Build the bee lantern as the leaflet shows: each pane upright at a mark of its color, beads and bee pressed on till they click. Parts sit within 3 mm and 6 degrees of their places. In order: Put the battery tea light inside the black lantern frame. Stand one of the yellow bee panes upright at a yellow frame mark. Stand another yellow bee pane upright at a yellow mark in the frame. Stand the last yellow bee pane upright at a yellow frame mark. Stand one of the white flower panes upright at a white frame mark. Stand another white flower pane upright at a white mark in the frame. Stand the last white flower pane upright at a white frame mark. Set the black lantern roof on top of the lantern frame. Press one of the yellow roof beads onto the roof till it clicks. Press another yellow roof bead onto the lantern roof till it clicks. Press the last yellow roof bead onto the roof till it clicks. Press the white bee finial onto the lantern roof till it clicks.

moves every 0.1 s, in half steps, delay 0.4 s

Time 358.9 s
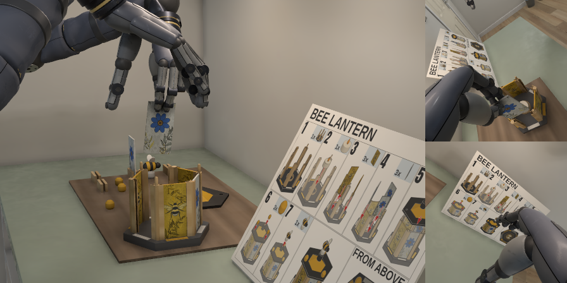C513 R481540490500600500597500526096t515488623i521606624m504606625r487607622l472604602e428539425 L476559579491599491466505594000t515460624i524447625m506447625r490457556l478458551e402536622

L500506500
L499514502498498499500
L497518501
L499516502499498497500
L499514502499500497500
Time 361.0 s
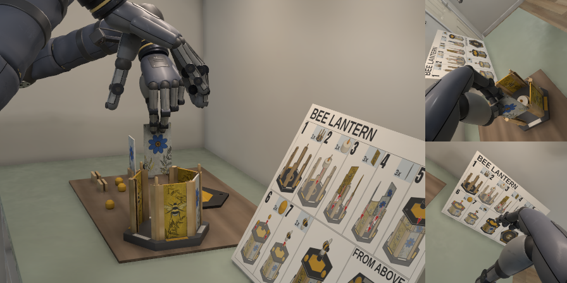C513 R481540490500600500597500526096t515488623i521606624m504606625r487607622l472604602e428539425 L473568578503600494467507594000t515460624i524447625m506446625r490457556l478458551e396545629

L499566502
L499552502
L500538500
L501524498
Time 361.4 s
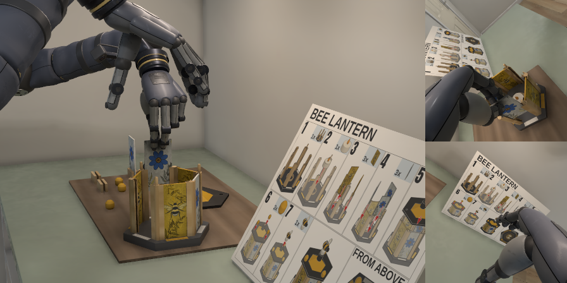C513 R481540490500600500597500526096t515488623i521606624m504606625r487607622l472604602e428539425 L473580578503600494467507594000t515460624i524447625m506446625r490457556l478458551e395550629

L500518500t501493498i499504499m500504499
L500510500t500498499i500501499m500501499
L500506500t500501500i500499500m500499500
Lt500502500i500498500m500498500
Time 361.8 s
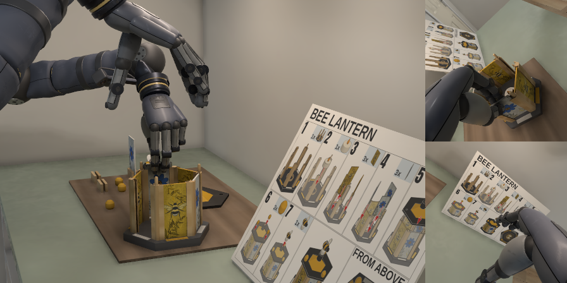C513 R481540490500600500597500526096t515488623i521606624m504606625r487607622l472604602e428539425 L473589578503600494467507594000t515460624i524447625m506446625r490457556l478458551e393554629

Lt500503500i500496500m500497500
Lt500504500i500495500m500496500
Lt500506500i500493500m500493500r500500503l500501504
Lt500505500r500501504l500501503
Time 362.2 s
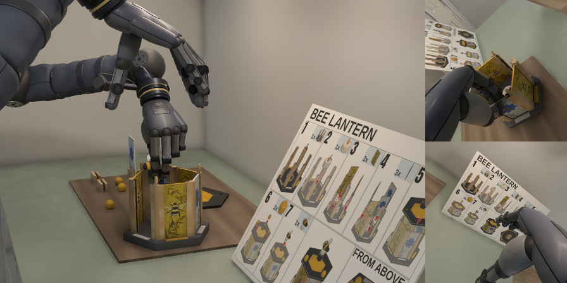C513 R481540490500600500597500526096t515488623i521606624m504606625r487607622l472604602e428539425 L473590578503600494467507594002t515462624i524445625m507445625r490457556l478458551e393555629

Lt500504500i500496500m500496500r500502507l501502506
Lr500501504l500500503
Lr500499503l500500503
L500492500r500500502l500500502
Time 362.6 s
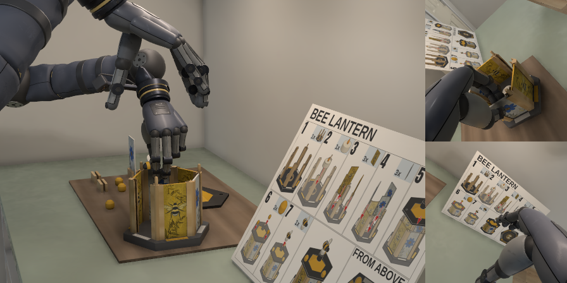C513 R481540490500600500597500526096t515488623i521606624m504606625r487607622l472604602e428539425 L473590578503600494467507594014t515467624i524439625m507439625r490458558l478459553e393555629

L500480500t500501500i500499500m500498500
L500468500500498500500
L499464502500494500500r500501502l500500501
L493468517500486500500
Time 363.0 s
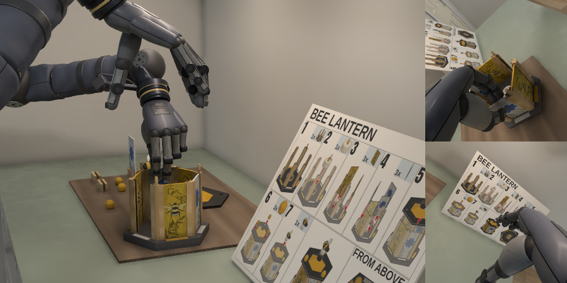C513 R481540490500600500597500526096t515488623i521606624m504606625r487607622l472604602e428539425 L473590578503600494467507594018t515469624i524437625m507437625r490458563l478460557e393555629

L488476536501478503500
L484486556501470503500
L482494568500466500500l501501501
L480498574499464502500e447494552
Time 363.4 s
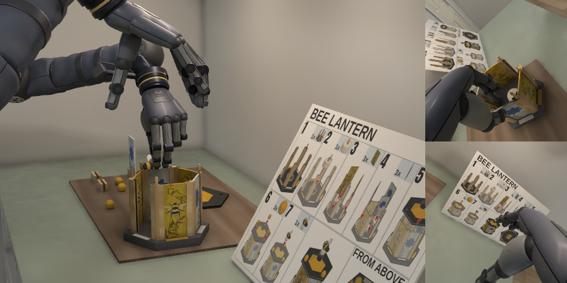C513 R481540490500600500597500526096t515488623i521606624m504606625r487607622l472604602e428539425 L473583580503600494462507592020t515470624i524436625m507435625r490460565l478460559e392552631

L480498574501464503500
L482498573501464503500
L481498572501464503500
L480498574500464500500
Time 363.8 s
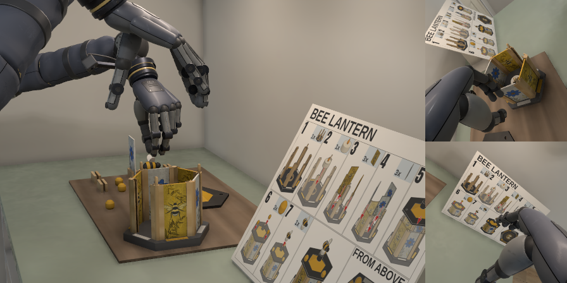C513 R481540490500600500597500526096t515488623i521606624m504606625r487607622l472604602e428539425 L469581593503600495440506580020t515470624i524436625m507435625r490460566l479461560e383552641

L480500574500464500500
L480500574501464503500
L480498574501464503500
L482498573501464503500
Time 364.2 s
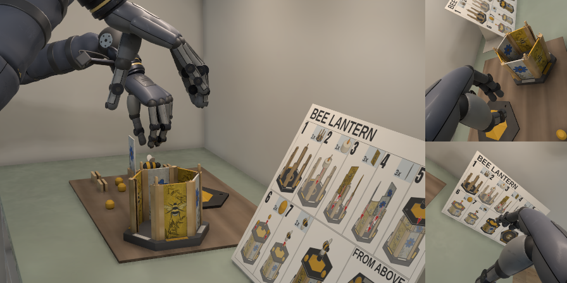C513 R481540490500600500597500526096t515488623i521606624m504606625r487607622l472604602e428539425 L465581609503600496421505561020t515470624i524436625m507435625r490460566l479461560e372550649

L482498573501464503500
L481498572502464501500e460486519
L480498574502464501500e463482518
L480498574501462503500
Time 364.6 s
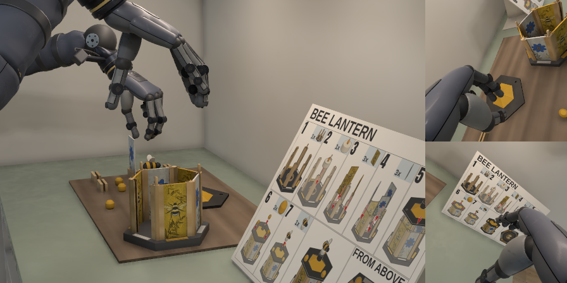C513 R481540490500600500597500526096t515488623i521606624m504606625r487607622l472604602e428539425 L461580625502600498407503537020t515470624i524436625m507435625r490460566l479461560e362549655

L480498574499462502500
L480500574499464502500
L482498574502464501500
L482498573502464501500
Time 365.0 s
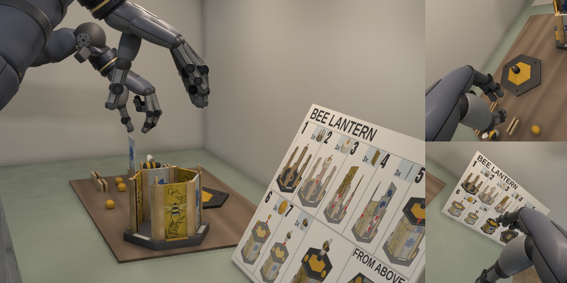C513 R481540490500600500597500526096t515488623i521606624m504606625r487607622l472604602e428539425 L456580641502600499401502510020t515470624i524436625m507435625r490460566l479461560e354546658

L481500570501466503500
L484508556501470503500
L490520537502476501500
L496526516502486501500
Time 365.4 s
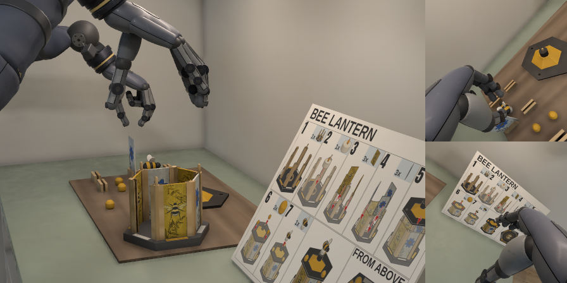C513 R481540490500600500597500526096t515488623i521606624m504606625r487607622l472604602e428539425 L452580657501600499401501483020t515470624i524436625m507435625r490460566l479461560e349544660

L499524504502494501500
L500514500500498500500
hold
hold
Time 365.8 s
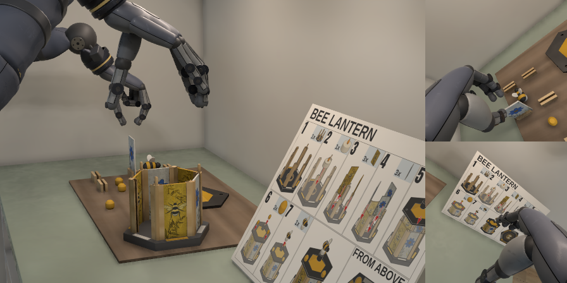C513 R481540490500600500597500526096t515488623i521606624m504606625r487607622l472604602e428539425 L450583666500600500406500466020t515470624i524436625m507435625r490460566l479461560e347545660

L501502498
L501508498
L502516501
L504528501500502500500
L502538501t500497500i500503500m500504500
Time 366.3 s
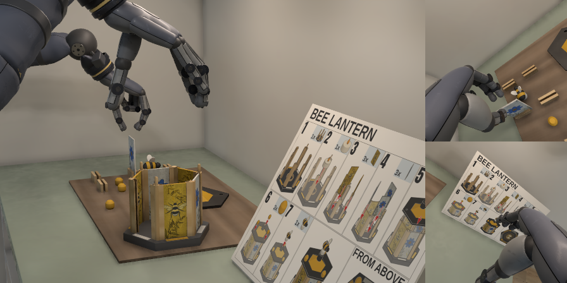C513 R481540490500600500597500526096t515488623i521606624m504606625r487607622l472604602e428539425 L450585666500600500406500465020t515470624i524436625m507435625r490460566l479461560e347545660

L500534500i500504500
L500522500t500497500m500504500
L500510500t500497500i500504500m500505500
Li500504500
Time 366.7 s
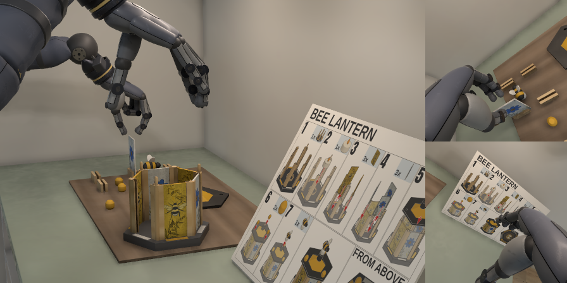C513 R481540490500600500597500526096t515488623i521606624m504606625r487607622l472604602e428539425 L450590666500600500406500466020t515470624i524436625m507435625r490460566l479461560e347547660

Lt500497500i500504500m500505500
Lt500497500i500504500m500505500
Lt500497500i500504500m500505500
Lt500497500i500505500m500505500
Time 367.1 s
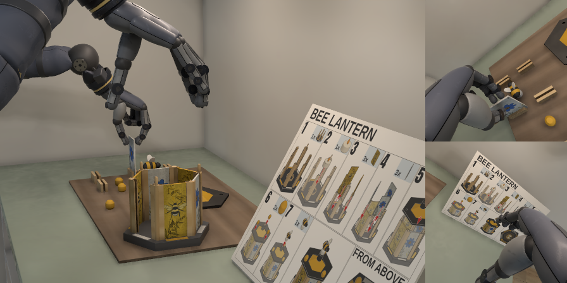C513 R481540490500600500597500526096t515488623i521606624m504606625r487607622l472604602e428539425 L450594666500600500406500466010t515466624i524441625m507441625r490460566l479461560e347548660

Lt500497500i499505500
Lt500499499i499500499m499501499
L500498500t501494498i499501499m499502498r500500499l500500499
L500486500t501489496i499502498m499504497r500500497l500500497
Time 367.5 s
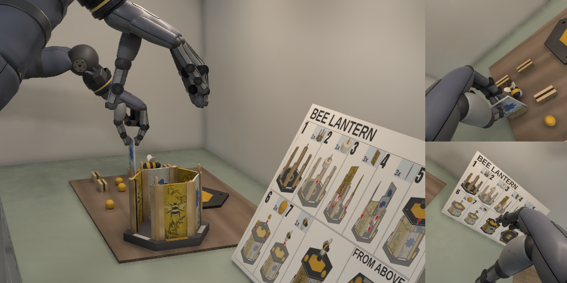C513 R481540490500600500597500526096t515488623i521606624m504606625r487607622l472604602e428539425 L450594666500600500406500466002t515463624i524446625m507447625r490460566l479461560e347548660

L500470500i499504499l501500497
L501442496500498500500m500505498r500500497e505476504
L501420486500494500500r500500497l501499497
L506422457499490497500i499505498
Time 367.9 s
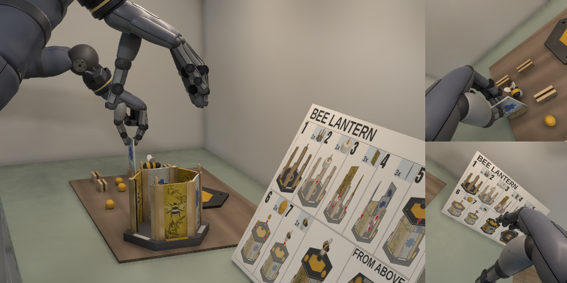C513 R481540490500600500597500526096t515488623i521606624m504606625r487607622l472604602e428539425 L450594666500600500406500466000t515463624i523447625m506448625r490460566l479461559e347548660

L510440425499488497500r500500497
L514456404499488497500r500500497l500500498
L517468395498488499500
L516476393498486499500m499505497r499499497l500500498
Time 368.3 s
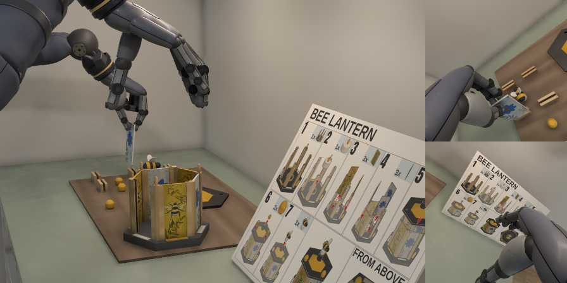C513 R481540490500600500597500526096t515488623i521606624m504606625r487607622l472604602e428539426 L451580664501600500407501463000t515461623i523447625m506448625r490460562l479461555e348543660

L517476391499486497500
L516476393497488497500e564498474
L516476393497488497500m500505498r500499499l500499499e568494469
L514476392499486497500
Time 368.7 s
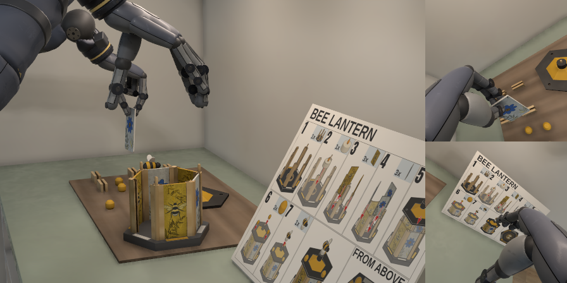C513 R481540490500600500597500526096t515488623i521606624m504606625r487607622l472604602e428539426 L454572643503600499411502454000t515461623i523447625m507448625r491460559l479460553e358544658

L514476392498486499500
L516476393498488499500t500491497r500498499l500499499
L516476393499488497500
L516476393499486497500e576482433
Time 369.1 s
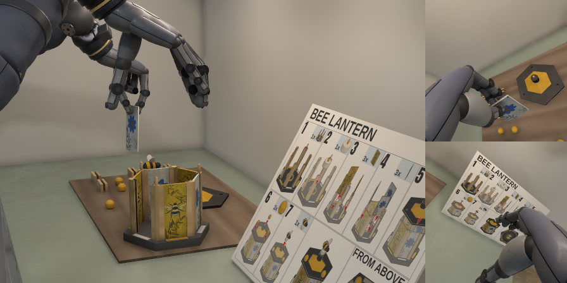C513 R481540490500600500597500526096t515488623i521606624m504606625r487607622l472604602e428539426 L458566620506600498416504445000t515461623i523447625m506448625r490459557l479460552e373544651

L514476392497486497500e569460434
L515476390497488497500e562436434
Re500502500 L516476393499488497500e557422430
L516474394499488497500e550418423
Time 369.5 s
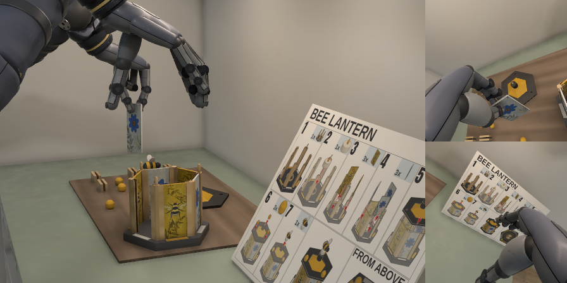C513 R481540490500600500597500526096t515488623i521606624m504606625r487607622l472604602e428539425 L461561597507600497422504437000t515462623i523447625m507448625r490457556l478458551e390542637

L514478398498488499500e540420419
L511496416498490499500e527436431
L509514439499492497500e516456448
L503526469499494497500e506474472
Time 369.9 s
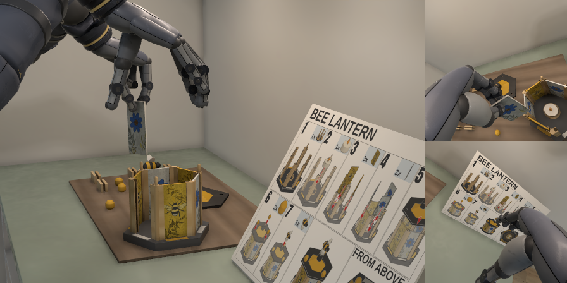C513 R481540490500600500597500526096t515488623i521606624m504606625r487607622l472604602e428539426 L465556573510599497429505430000t515462623i523447625m507448625r490457556l478458551e402526622

L502528490498496499500e504496489
L500518500e503508499
Li499503499e499502504
hold
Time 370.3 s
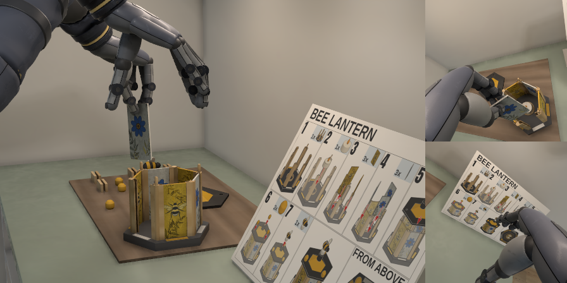C513 R481540490500600500597500526096t515488623i521606624m504606625r487607622l472604602e428540426 L467557557512599498434506425000t515462623i523448625m507448625r490457556l478458551e407516610

hold
L498506499503502497500
L498514499504504495500
L498518499506504496500
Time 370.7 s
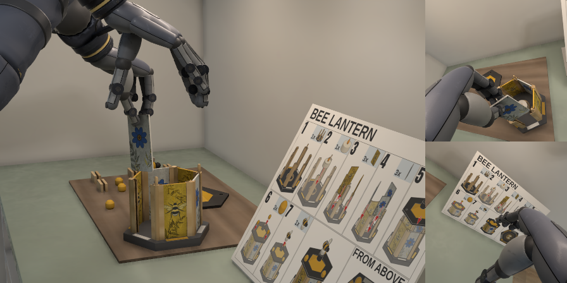C513 R481541490500600500597500526096t515488623i521606624m504606625r487607622l472604602e428540426 L468560556512599497435505424000t515461623i523447625m507448625r490457556l478458551e407516610

L498516499506504496500
L499514497
L498514499
L497510501502500501500
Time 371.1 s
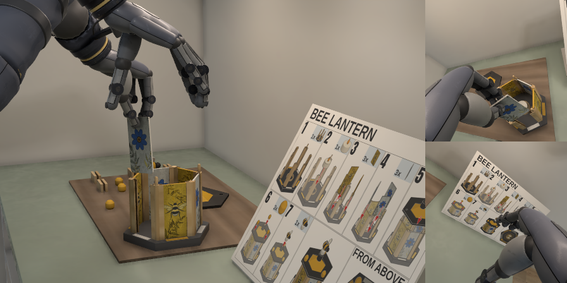C513 R481540490500600500597500526096t515488623i521606624m504606625r487607622l472604602e428540426 L467562556514599499434508425000t515461623i523447625m507448625r490457556l478458551e407517610

L499506502
L503506497504500506500
L507508494507500509500
L510510491509500510500
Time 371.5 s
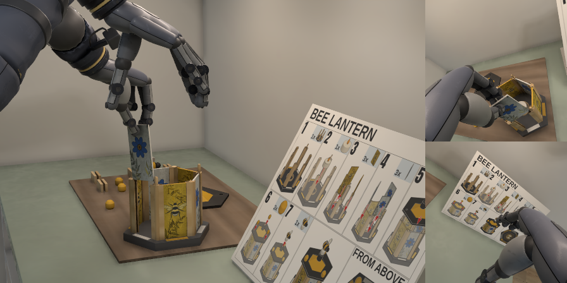C513 R481540490500600500597500526096t515488623i521606624m504606625r487607622l472604602e428540426 L467565556515599501433511427000t515461623i523447625m507448625r490457556l478458551e407518610

L510512491509500510500
L507508494
hold
hold
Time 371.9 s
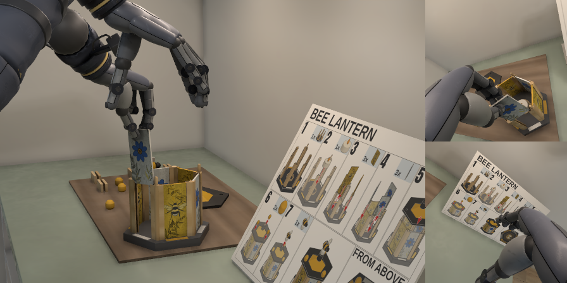C513 R481540490500600500597500526096t515488623i521606624m504606625r487607622l472604602e428540426 L468567556511599505433511427000t515461623i523447625m507448625r490457556l478458551e409519606

hold
Lt499492498m499506497
hold
L500504500
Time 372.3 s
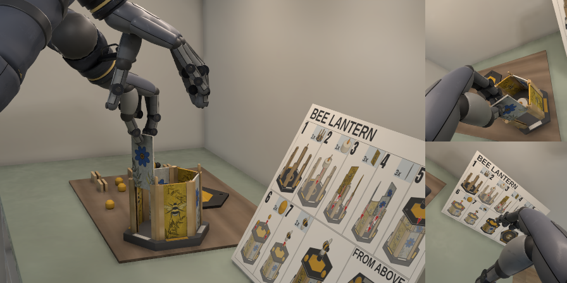C513 R481540490500600500597500526096t515488623i521606624m504606625r487607622l472604602e428540426 L469568555507599508432511427000t515461623i523447625m507448625r490457556l478458551e410519603

L499514502502500501500
L499530502
L500548500
L500562500e503526499
L500568500
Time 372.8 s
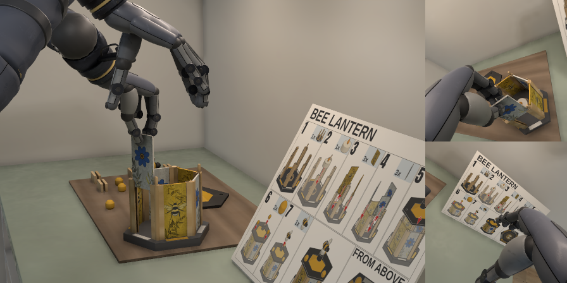C513 R481540490500600500597500526096t515488623i521606624m504606625r487607622l472604602e428540426 L469569555507599508432511427000t514462624i523447625m506448625r490457556l478458551e410520603

L498558499
L498544499
L500530500
L500522500
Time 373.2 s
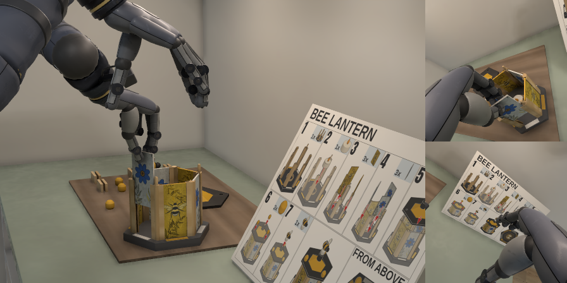C513 R481541490500600500597500526096t515488623i521606624m504606625r487607622l472604602e428540426 L469580555507599509432511427000t514462624i523447625m506448625r490457556l478458551e410526603

L500514500t500496498i500502499m500503498
L500508500t500499500i500501500m500500501
Lt500502500i500498500m500498500
Lt500503500i500497500m500497500
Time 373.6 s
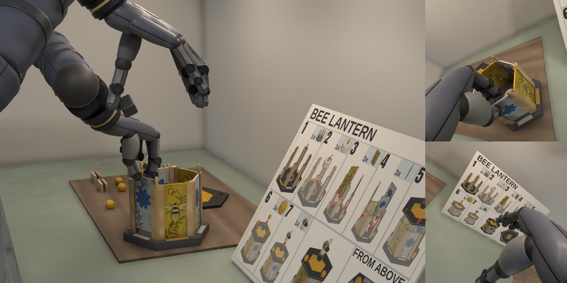C513 R481540490500600500597500526096t515488623i521606624m504606625r487607622l472604602e428540426 L469589555507599509432511427000t514462624i523447625m506448625r490457556l478458551e411530602

Lt500504500i500496500m500496499
Lt500507500i500492500m500491500r500501502l500501501
Lt500505500i500493500r500503503l501502505
Lt501503500m500494500r500501505l500501504
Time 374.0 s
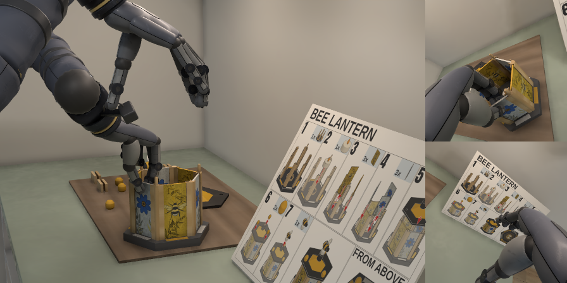C513 R481540490500600500597500526096t515488623i521606624m504606625r487607622l472604602e428540426 L469590555507599509432511427002t514463624i523446625m506447626r490457556l478458551e411531602

Lr500501503l501502504
L497500501m500499500r499499505l500501504
Lr500501505l501501504
Lr500501505l500499503
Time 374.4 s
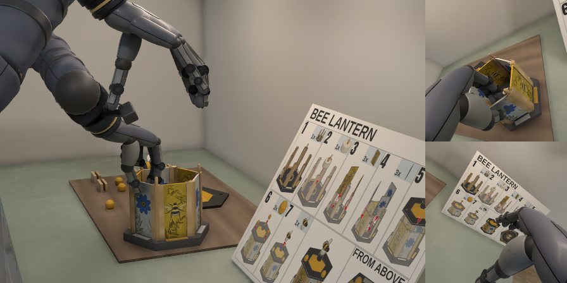C513 R481540490500600500597500526096t515488623i521606624m504606625r487607622l472604602e428540426 L469590555507599509432511427016t514469624i523438625m506438625r490459558l478460553e411531602

Ll501500502
Ll500500501
L500498500
L500488500
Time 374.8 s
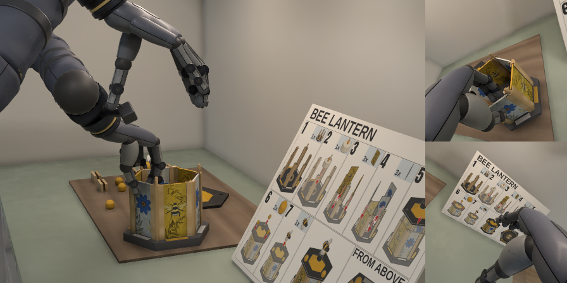C513 R481540490500600500597500526096t515488623i521606624m504606625r487607622l472604602e428540426 L469590555507599509432511427018t515470624i523437625m506437625r490459564l479461558e411531602

L499474502t500505500i500495500m500495500
L502456505t500511500i500488500m500489500
L505446515497500501500e494464515
L510460540
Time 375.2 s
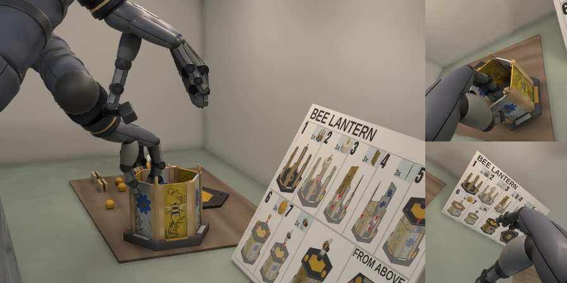C513 R481540490500600500597500526096t515488623i521606624m504606625r487607622l472604602e428540426 L469589555507599509432511427018t515470624i523437625m506437625r490460566l478461560e411530603

L517482567497502501500
L524500587497502503500
L529508597497502503500
L530512600497502503500
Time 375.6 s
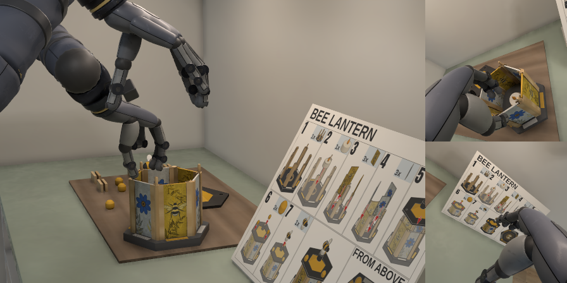C513 R481540490500600500597500526096t515488623i521606624m504606625r487607622l472604602e428540426 L470580559506599508432510427039t515480624i523426625m506426625r490460566l478461560e409525606

L528512599e469502557
L528510599497500501500e473502547
L528510599497502503500e472506545
L527512601497502503500e474508539
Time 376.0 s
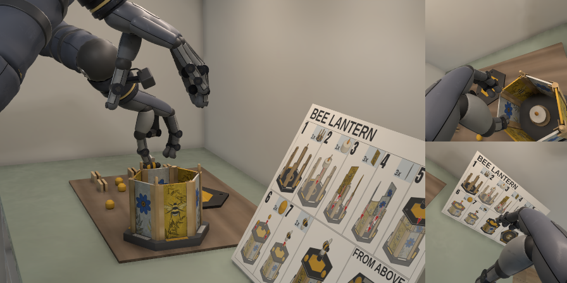C513 R481540490500600500597500526096t515488623i521606624m504606625r487607622l472604602e428540426 L476581579504600505431507428040t515481624i523425625m506426625r490460566l478461560e404526620

L530510600497502501500e474506535
L529516597497502501500e482508525
L525524589497502501500
L518544565497502501500
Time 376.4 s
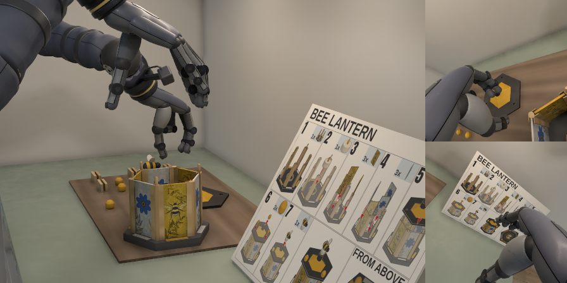C513 R481540490500600500597500526096t515488623i521606624m504606625r487607622l472604602e428539425 L482584600502600503430503429040t515481624i523425625m506426625r490460566l478461560e398527629

L511560539497500501500
L504552517
L501534503500500500500
L501516498
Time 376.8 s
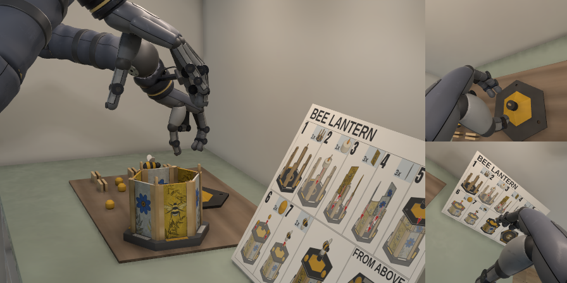C513 R481540490500600500597500526096t515488623i521606624m504606625r487607622l472604602e428540426 L487590618500600500428501430040t515481624i523425625m506426625r490460566l478461560e395530633

hold
hold
L500508500
L500520500
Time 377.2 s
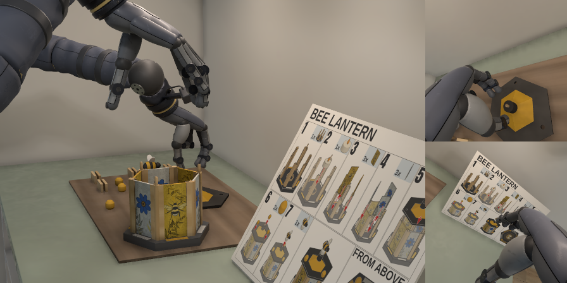C513 R481540490500600500597500526096t515488623i521606624m504606625r487607622l472604602e428540426 L487598621500600500429500430040t515481624i523425625m506426625r490460566l478461560e395535633

L500536500
L502544501t500496500i500504500m500504500
L502538501t500488500i500511500m500512500
L500526500i500511500m500512500e505508493
L498512499m500504500
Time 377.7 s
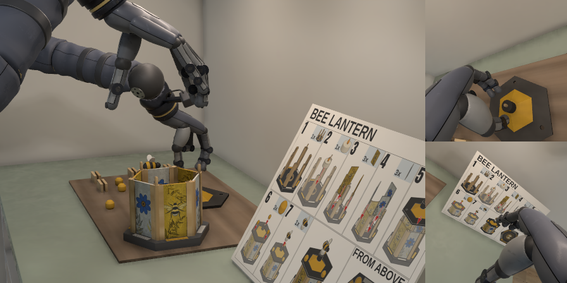C513 R481540490500600500597500526096t515488623i521606624m504606625r487607622l472604602e428540426 L488601621500600500429500430040t515481624i523425625m506426625r490460566l478461560e395537632

Lt501490498i500505499m500505498r500500499l501500499
Lt502477492i499510497m499511495r500500497l501500497
Lt503471488i498515495m499515493
L500498500t503473488r500500497l501500497
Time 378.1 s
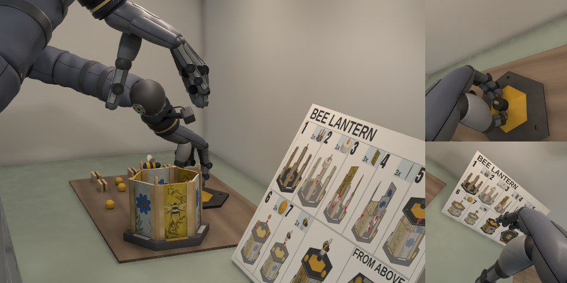C513 R481540490500600500597500526096t515488623i521606624m504606625r487607622l472604602e428539426 L488608621500600500429500430020t515471624i523435625m506436625r490460566l478461560e396540631

L502486501t504472488i497516494m499516493r500500497l501500497
L500470500r500500497
L500440500r500500497l500500498
L499414497t503472488m501514494r500500497l500500498
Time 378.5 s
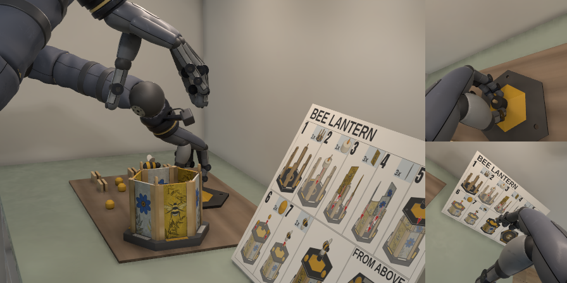C513 R481540490500600500597500526096t515488623i521606624m504606625r487607622l472604602e428539425 L488608621500600500429500430016t515468624i524437625m506437624r490460563l479461557e396540631

L496400483500498500500t503470487i498517494m501514494e500446506
L492398465t503467484i498519492m500516492r500499498l500499498
L489410440t503464482i498521492m499518491
L485428419
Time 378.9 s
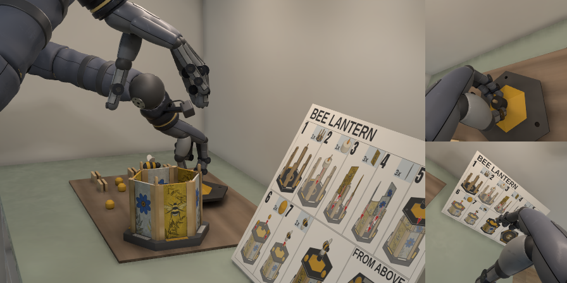C513 R481540490500600500597500526096t515488623i521606624m504606625r487607622l472604602e428539426 L488599621500600500429500430015t516468624i523436625m505439624r490460560l479461554e395535633

L481448405500498500500t503466483i497520492r499499499l500499499
L482462398t504468485i495519493m500517492e523472462
L481472394t504470486i495517493m500516492l500499499
L479474393499498502500t504473488i496516494m499515493r500499499l500499499
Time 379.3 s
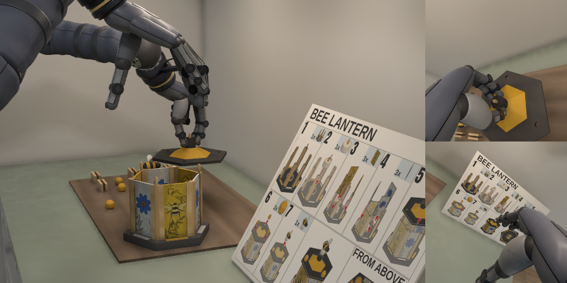C513 R481540490500600500597500526096t515488623i521606624m504606625r487607622l472604602e428539426 L486579611500600500429500429014t515467623i525437625m505438625r491460558l479460552e396525631

L478476392t503475490m499513494
L480476398500498500500t503476491i497515495r500498499
L483484412t503477491e524486445
L488496433i496514495
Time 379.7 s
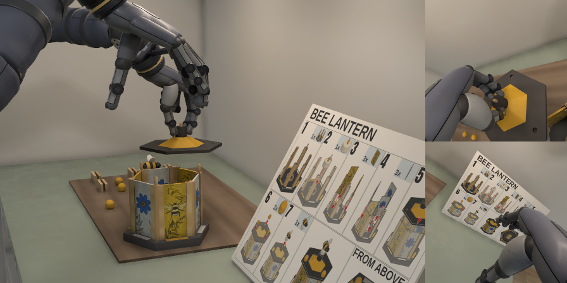C513 R481540490500600500597500526096t515488623i521606624m504606625r487607622l472604602e428539426 L482572589501600500430500429015t514467623i525437625m507438625r490459557l478459551e402520621

L492512465t504478492m499512495
L496522488t504477491
L499516497t504475490i497516494m500513494
L500506500t503473489
